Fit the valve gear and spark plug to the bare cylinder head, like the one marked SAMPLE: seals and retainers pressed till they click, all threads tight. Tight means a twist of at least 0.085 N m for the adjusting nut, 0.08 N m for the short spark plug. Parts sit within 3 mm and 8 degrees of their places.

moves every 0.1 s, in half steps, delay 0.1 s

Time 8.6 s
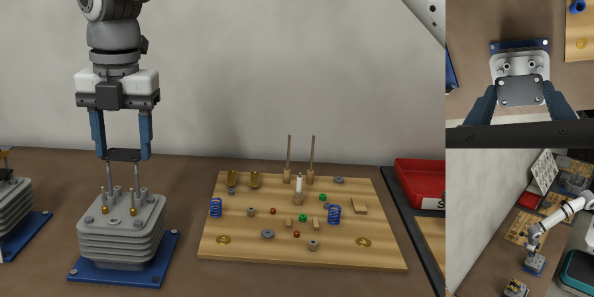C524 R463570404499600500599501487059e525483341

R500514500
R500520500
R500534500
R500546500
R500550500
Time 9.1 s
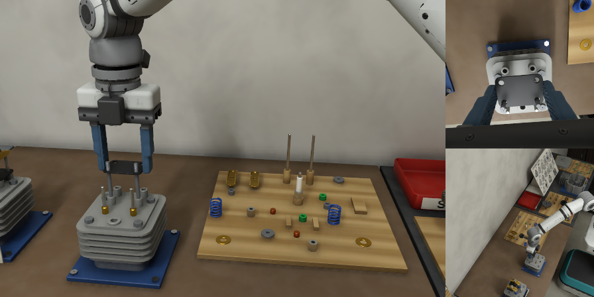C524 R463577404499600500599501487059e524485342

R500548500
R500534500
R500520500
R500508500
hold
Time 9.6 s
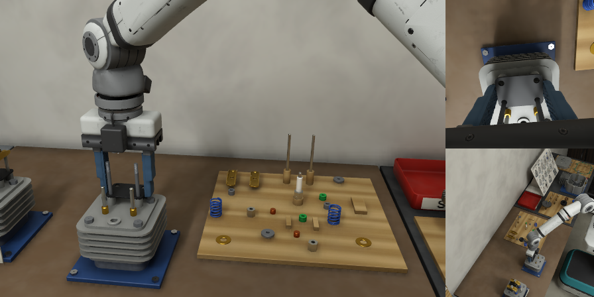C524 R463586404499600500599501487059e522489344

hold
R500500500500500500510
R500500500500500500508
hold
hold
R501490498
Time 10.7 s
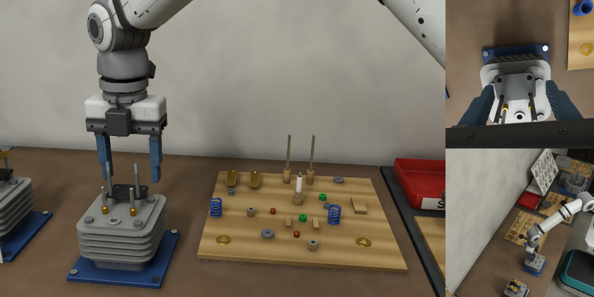C524 R466579407499600500599501487067e525486344

R596476572500500500460
R602482575500500500460
R601488577501500498460
R601492577
R602498575
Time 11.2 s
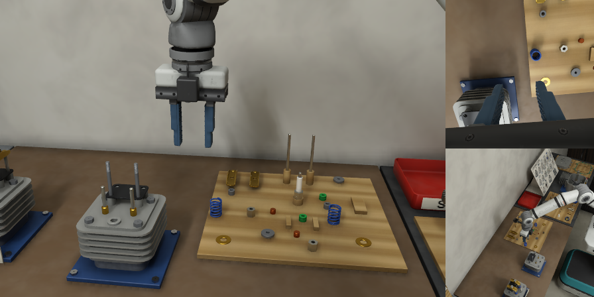C524 R491573425499600500599501487037e538483351

R602500575
R599502577
R600508575
R598514572
R593518569
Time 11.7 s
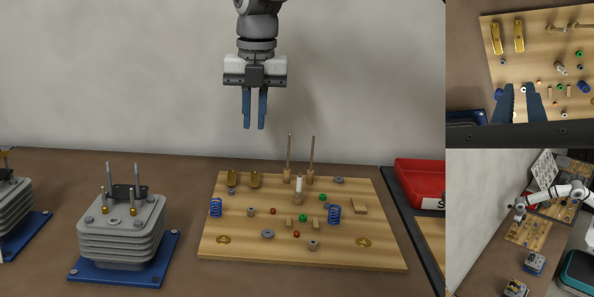C524 R518573446500600500599500487015e550489362

R574522555
R546526535
R522520516
hold
hold
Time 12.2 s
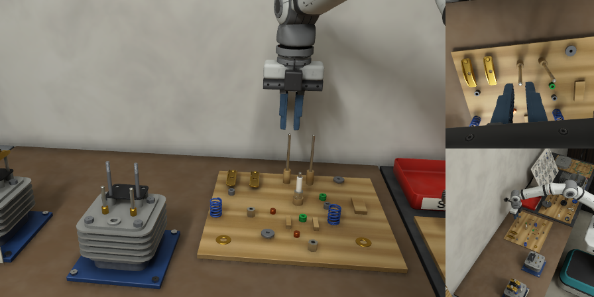C524 R535579458500600500599500487015e557498370

hold
hold
R500516500
R498532499
R498538499
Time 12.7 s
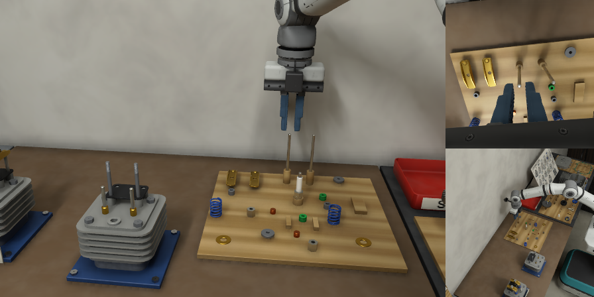C524 R535580458500600501599500487015e557498371

R498532499
R500518500
hold
hold
R501498498500498500485
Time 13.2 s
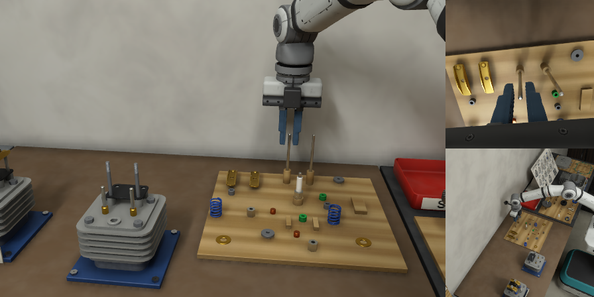C524 R534587458500600501599500487015e556500372

hold
hold
hold
hold
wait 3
R500482500
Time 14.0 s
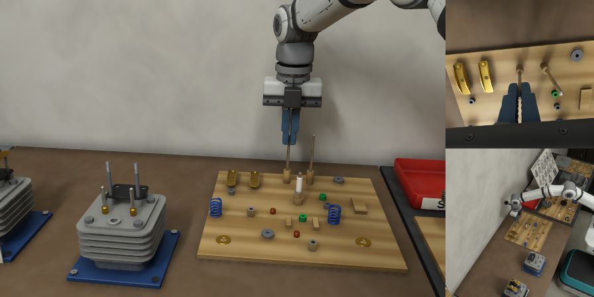C524 R534586458500600501599500488004e556500372

R500466500
R500452500
R500446500
R497438497
R490434491
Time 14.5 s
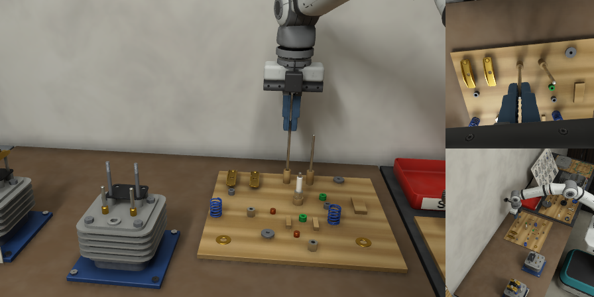C524 R534577458500600501599500488004e557497370

R463438475
R437448458
R414458443
R403466436
R398474435
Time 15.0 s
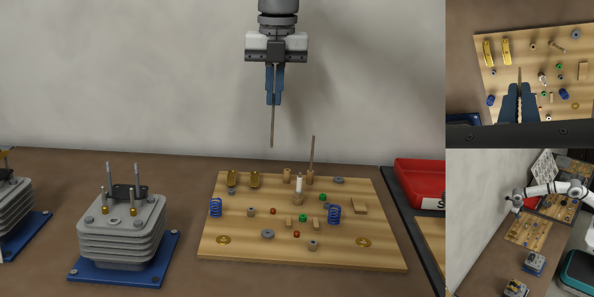C524 R522563450500600501599500488004e552489363

R398478433
R398482433
R396486432
R396488432
R397492430
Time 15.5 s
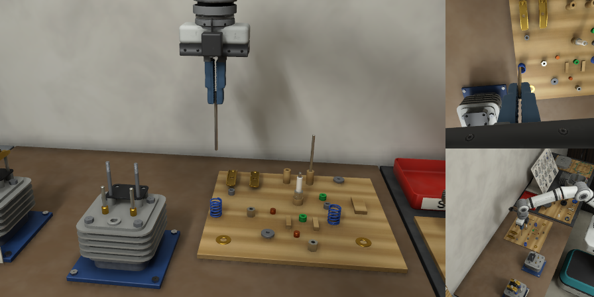C524 R495557432500600501599500488004e540484352

R397496430
R396500432
R401508436
R412512443
R438518460
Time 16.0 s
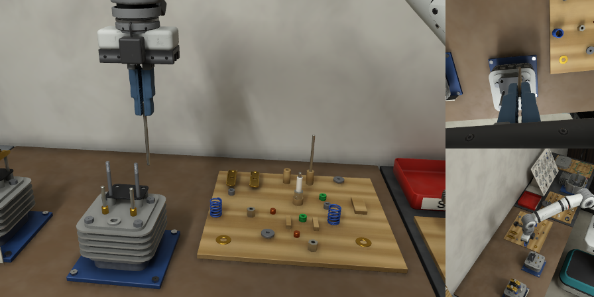C524 R467557414500600501599500488004e528485345

R465520478
R486514490
hold
hold
hold
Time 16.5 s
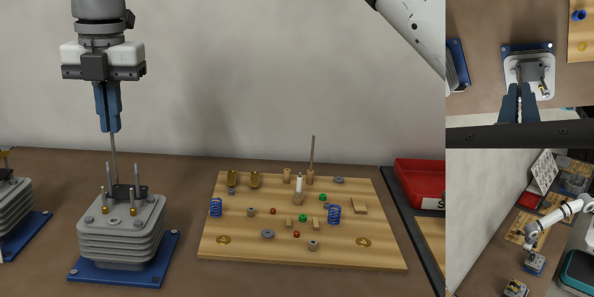C524 R458561408500600500599500488004e523487343

hold
R500498500
hold
R500498500
R500498500
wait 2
R500506500
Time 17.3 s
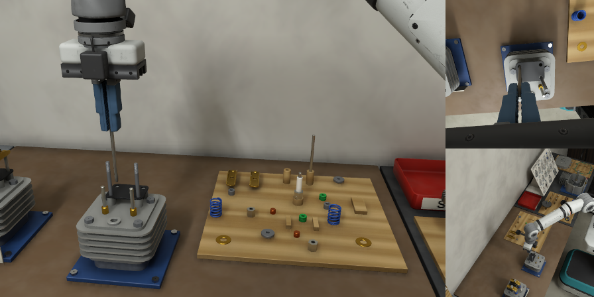C524 R458560408500600500599500488004e523487343

R500512500
R500516500
R500518500
R500530500
R500544500
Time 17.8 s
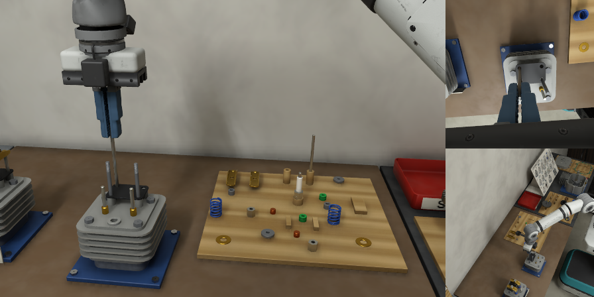C524 R458563408500600500599500488004e522488343

R500552500
R500552500
R501550498
R500548500
R500536500
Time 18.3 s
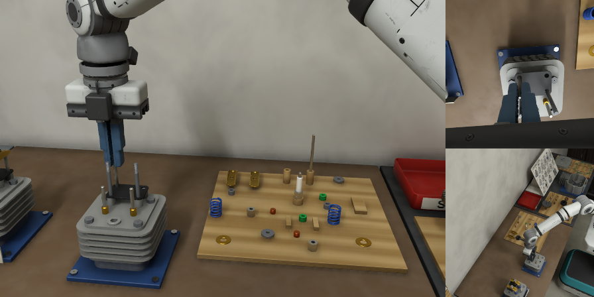C524 R458576408500600500599500488004e521491345

R500520500
R500508500
hold
hold
R500500500500500500510
R501500498500500500509
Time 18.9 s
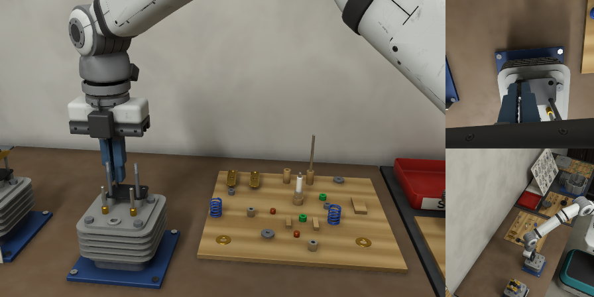C524 R458582408500600500599500488004e520493346

hold
hold
R500496500
R500480500
R502462501
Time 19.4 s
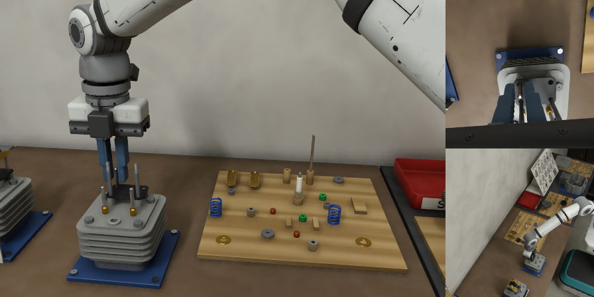C524 R458581408500600500599500488013e520493346

R503444503
R511438507
R536446520
R565456534
R591468548
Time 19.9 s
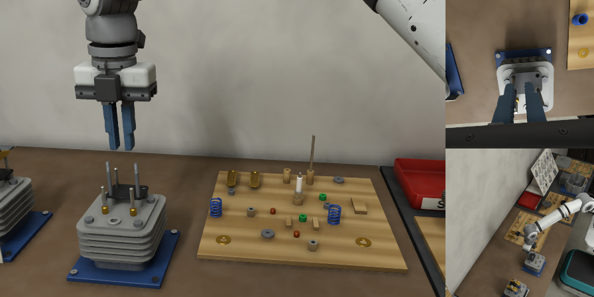C524 R463568411500600500599500488013e524488345

R601478555
R606488560
R608494561
R608500559
R608504559
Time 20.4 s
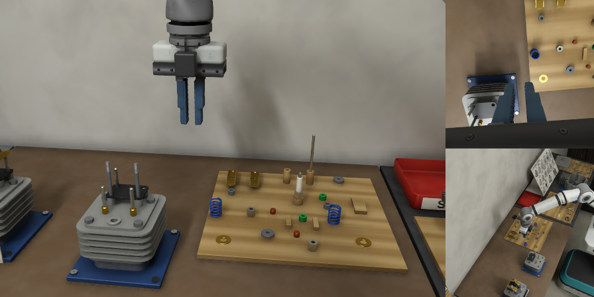C524 R491563426499600500599501488013e537482349

R608506559
R608510561
R606514560
R606516558
R607522556
